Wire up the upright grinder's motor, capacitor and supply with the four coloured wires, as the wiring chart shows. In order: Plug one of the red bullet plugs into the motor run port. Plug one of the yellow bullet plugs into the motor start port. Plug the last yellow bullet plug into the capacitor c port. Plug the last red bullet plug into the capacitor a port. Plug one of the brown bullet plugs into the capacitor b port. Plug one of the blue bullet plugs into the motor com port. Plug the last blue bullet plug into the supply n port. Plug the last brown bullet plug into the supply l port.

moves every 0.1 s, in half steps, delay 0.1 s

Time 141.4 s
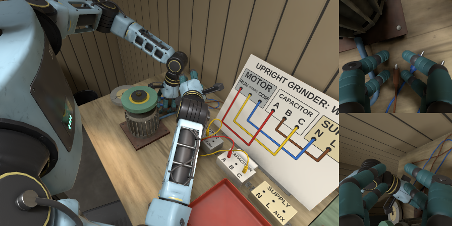C546 R520613392511531594540586467027t519478631i519521631m481522631r481479631e492613269 L494662412475597492469500595019t519518631i519483631m481483630r481517630e443574437

hold
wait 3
R502498501 Lm500497502
hold
hold
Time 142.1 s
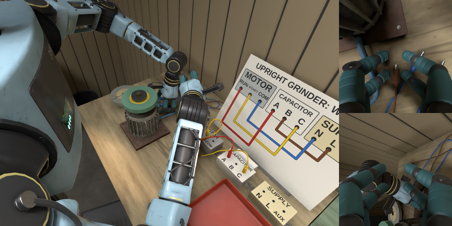C546 R521613392511531594540586467027t519478631i519521631m481522631r481479631e493613269 L494662412476597492469500595019t519518631i519483631m481484631r481517631e443574437

Lr500502501
Lm500496502
Lr500502502
hold
Lm500515494r500486495
Lm500516493r500484493
Lm500514494r500486494
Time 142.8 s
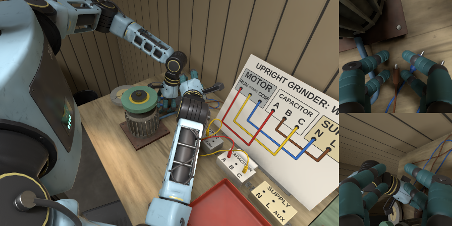C546 R521613392511531594540586467027t519478631i519521631m481522631r481479631e493613269 L494662412476597492469500595019t519518631i519483631m481489630r481513630e443574437

hold
Lr500491497
Lm500509497
hold
Lr500492497
Lm500508497
hold
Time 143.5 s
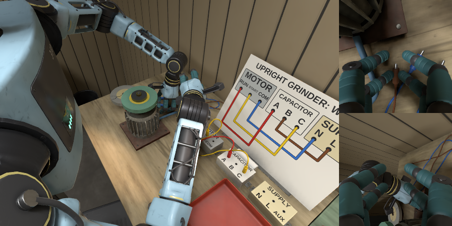C546 R521613392511531594540586467027t519478631i519521631m481522631r481479631e493613269 L494662412476597492469500595019t519518631i519483631m481490629r481512629e443574437

Lr500492498
Lr500493498
hold
Lm500507497
Lr500494498
L500500497
L500494497
L501484498r499495499
L503474500m499509496r499494498
L507462500r499492497e505482504
